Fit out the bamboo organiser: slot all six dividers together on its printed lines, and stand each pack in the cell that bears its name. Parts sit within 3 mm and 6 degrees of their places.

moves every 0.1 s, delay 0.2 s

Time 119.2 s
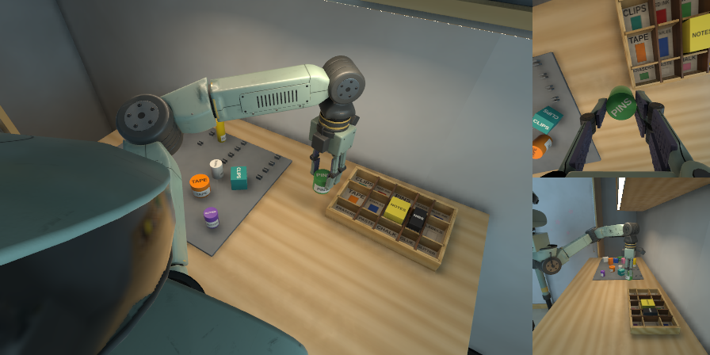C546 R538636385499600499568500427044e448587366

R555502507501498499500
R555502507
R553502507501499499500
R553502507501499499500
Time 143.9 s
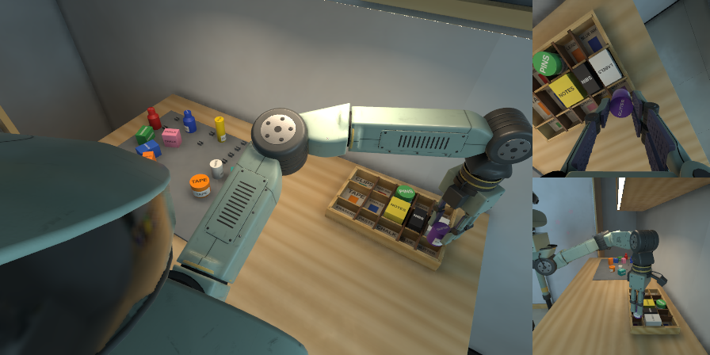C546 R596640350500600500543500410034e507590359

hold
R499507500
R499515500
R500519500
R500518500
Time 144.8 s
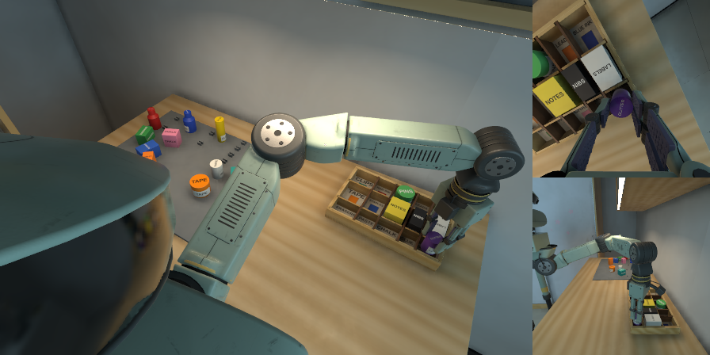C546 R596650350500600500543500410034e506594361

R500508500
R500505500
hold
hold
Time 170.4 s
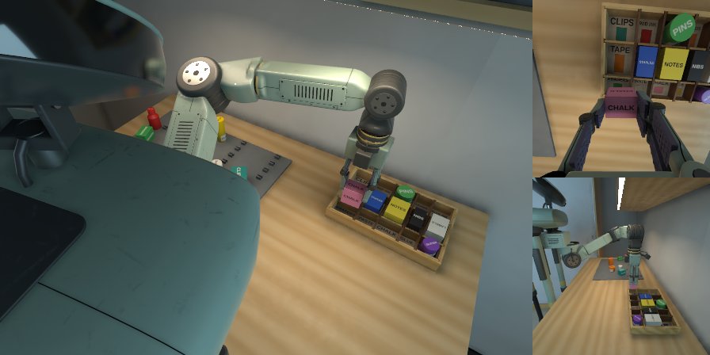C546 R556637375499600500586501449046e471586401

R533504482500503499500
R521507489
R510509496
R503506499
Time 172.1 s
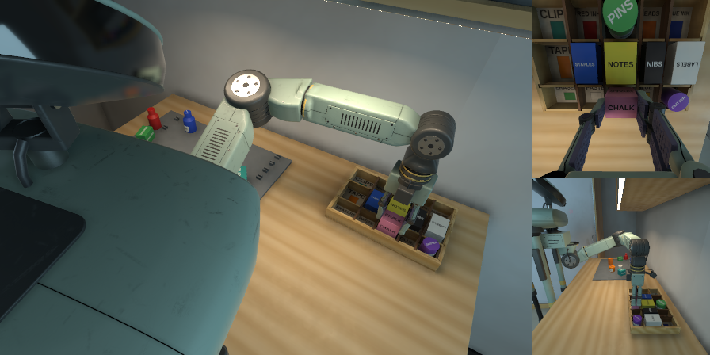C546 R576651364500600500582500443046e492592397

R500504500
R500502500
hold
hold
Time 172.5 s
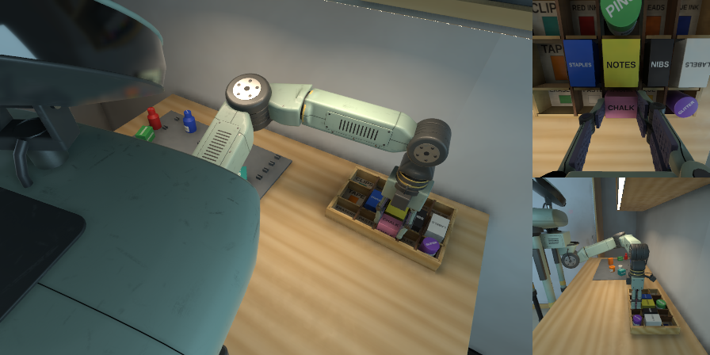C546 R575655364500600500582500443046e492594398

R500500500500500500510
R500500500500500500506
hold
hold
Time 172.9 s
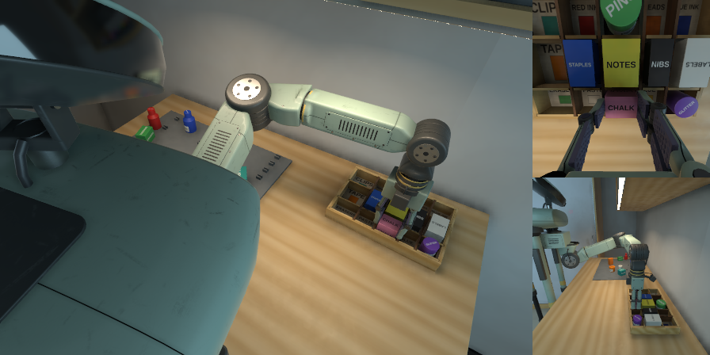C546 R575655364500600500582500443050e492594398

hold
hold
R500491500
R498481501
R491472504500502500500
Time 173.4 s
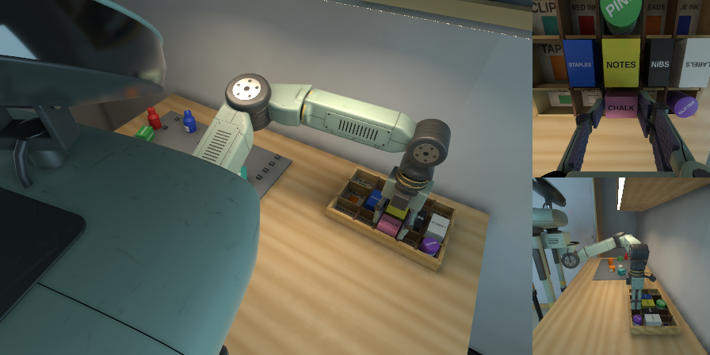C546 R575655364500600500582500443052e492594398

R482470509500506500494
R471478515500510500500
R460487521500512500500
R454495524500514500500
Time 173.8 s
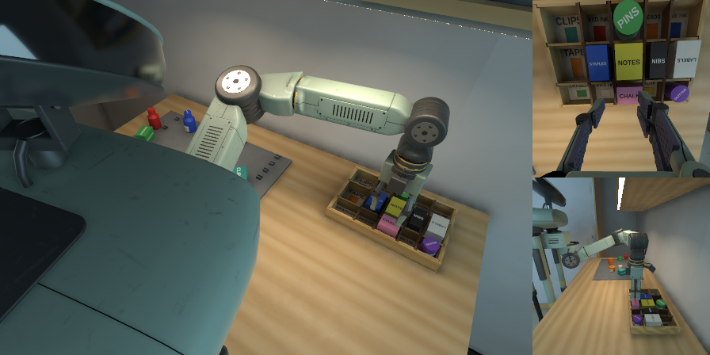C546 R570643366500600500579500438051e487590398

R453499524500515501500
R452501524500515501500e451513509
R454502524500514501500e452515506
R453502525500514501500e451515503
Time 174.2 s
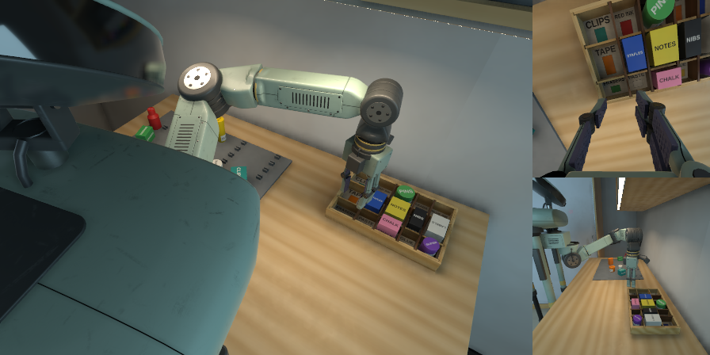C546 R551641377500600500564500423046e468590403

R453501524500515501500
R453501524500515501500
R453501524500514501500e451507490
R452501524500515501500e450499484
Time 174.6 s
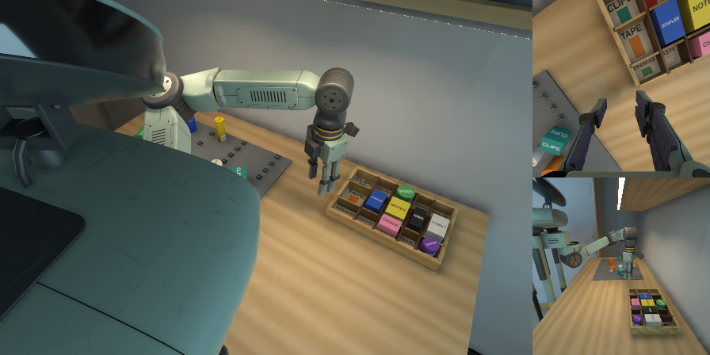C546 R531642388501600500546500411046e446597405

R453500522500515501500e453502483
R453501521500514501500e454497478
R451501522500514500500e454502476
R450500520500515500500e457500473
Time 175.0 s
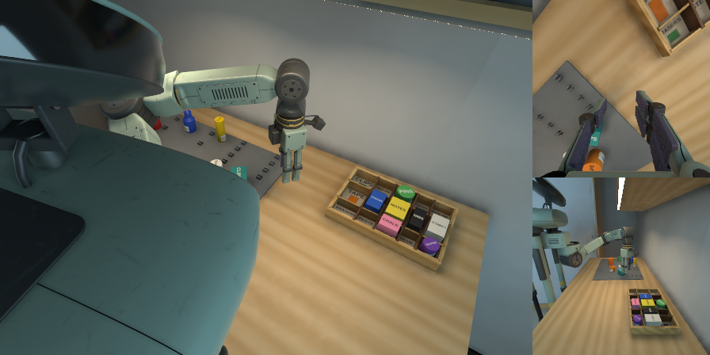C546 R511642398500600500526500403046e425599400

R451501519500515501500e461499472
R451501518500515501500e464495469
R452500517500514501500e467497469
R453500516500513501500e471501471
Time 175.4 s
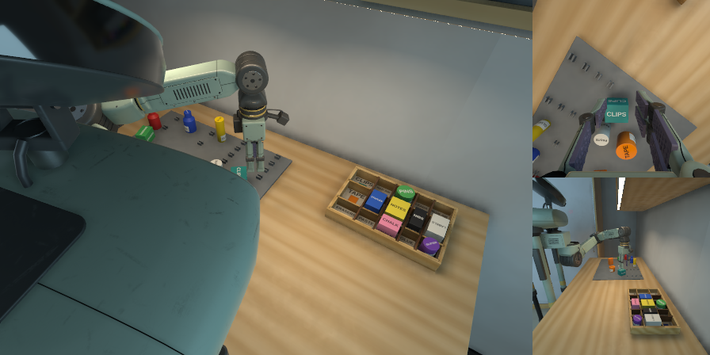C546 R490642407500600500504500400046e406599389

R456501514500513501500e475496470
R463503511500511500500e481497475
R472505508500508500500e486503483
R483508505500505501500e491507492
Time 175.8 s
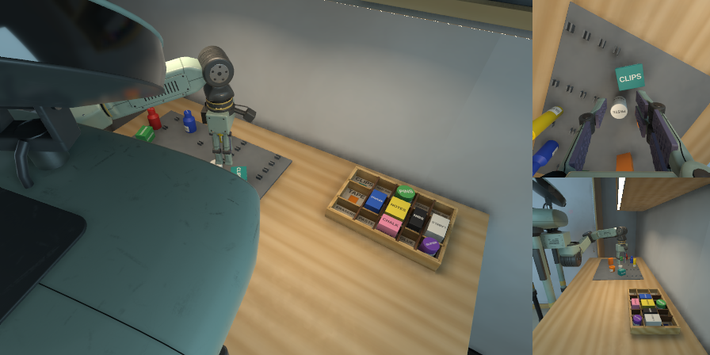C546 R471643414500600500485500401046e392598376

R492509502500502501500
R498506501
hold
hold
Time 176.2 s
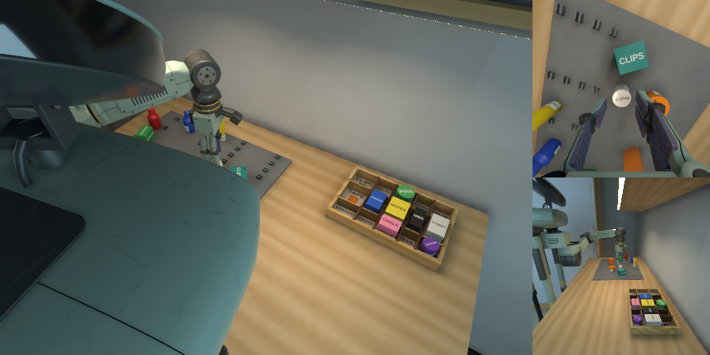C546 R465646416500600500479500402046e388601371

hold
hold
R500506500
R499513499
R499518499
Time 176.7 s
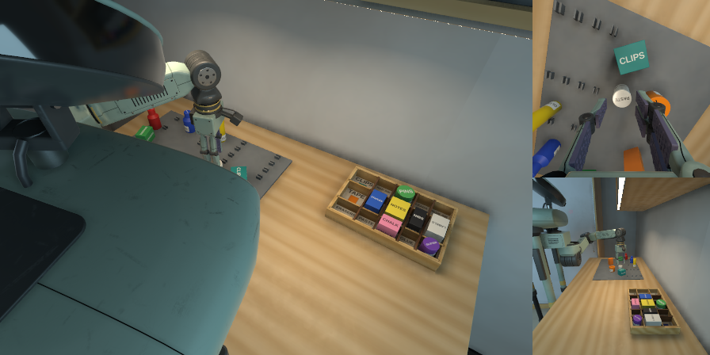C546 R465646416500600500479500402046e388601372

R500519500
R500515500
R500509500
hold
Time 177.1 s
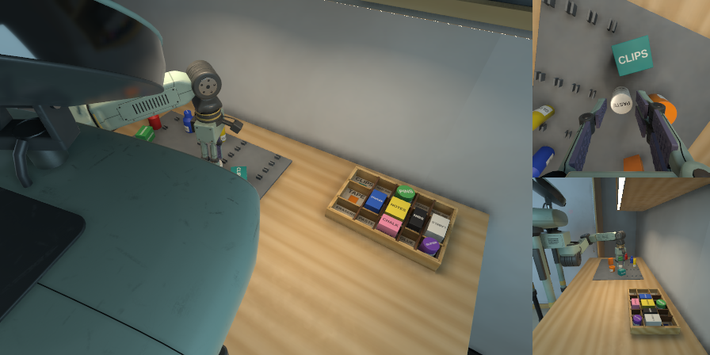C546 R465653416500600500479500402046e387604372

R500501500
R500500500500500500480
hold
hold
